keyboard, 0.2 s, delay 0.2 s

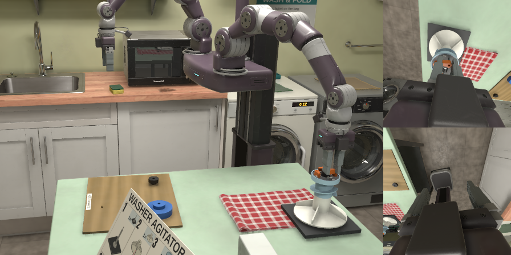R -339 404 1870, -1 100 0, -32 -1 95, 94. L 429 564 1233, 0 100 0, -98 0 -21, 23. Base. Camera 761, 1 34 94, 100 -2 0

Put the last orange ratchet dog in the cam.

L> f7 x23
